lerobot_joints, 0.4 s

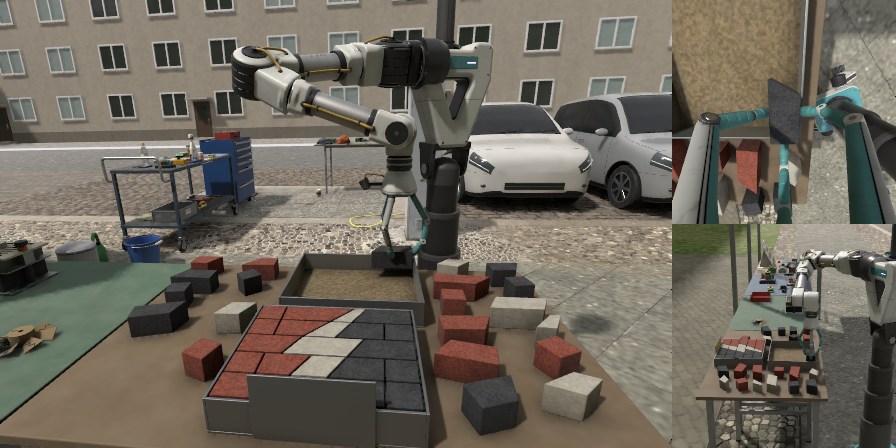R joints 74 80 -107 135 -116 70 113, 246 -277 79, 0 0 -100, -60 80 0, 53, tips 0 -29 199, 27 15 199, -33 20 199. Torso joints 472. Base. Camera 1026 -657 404, -92 26 -28, 28 96 -2
{"j1.pos": 74.3, "j2.pos": 80.1, "j3.pos": -106.6, "j4.pos": 135.1, "j5.pos": -116.4, "j6.pos": 70.0, "j7.pos": 113.5, "grip.pos": 30, "thumb_x.pos": 0.0, "thumb_y.pos": -28.8, "thumb_z.pos": 198.6, "index_x.pos": 27.0, "index_y.pos": 15.2, "index_z.pos": 199.1, "middle_x.pos": -33.4, "middle_y.pos": 19.9, "middle_z.pos": 198.9, "t1.pos": 472.4, "forward.pos": 0.0, "left.pos": 0.0, "turn_left.pos": 0.0}

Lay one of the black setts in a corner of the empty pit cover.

{"j1.pos": 73.0, "j2.pos": 78.6, "j3.pos": -107.1, "j4.pos": 134.8, "j5.pos": -118.1, "j6.pos": 69.4, "j7.pos": 115.1, "grip.pos": 22, "thumb_x.pos": 1.0, "thumb_y.pos": 1.2, "thumb_z.pos": 189.5, "index_x.pos": -11.0, "index_y.pos": -11.8, "index_z.pos": 181.1, "middle_x.pos": -0.4, "middle_y.pos": -2.1, "middle_z.pos": 187.9, "t1.pos": 472.5, "forward.pos": 0.0, "left.pos": 0.2, "turn_left.pos": 0.0}
